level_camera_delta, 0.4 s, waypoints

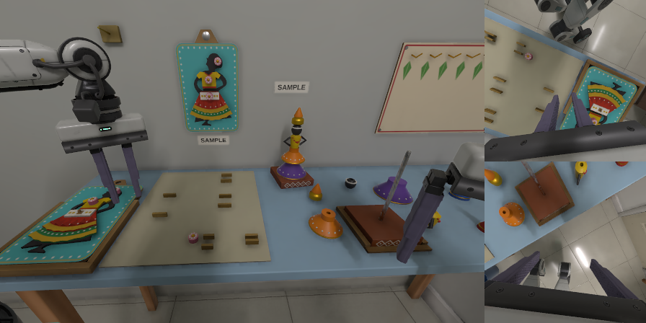R 294 240 152, 0 100 0, 81 0 -59, 128. L -256 247 347, -1 100 0, -83 -1 -56, 32. Base. Head 36 26. Camera 335, 0 44 90, 100 0 0

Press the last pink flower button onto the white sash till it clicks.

R500500500500500500500 L611501463500444498500
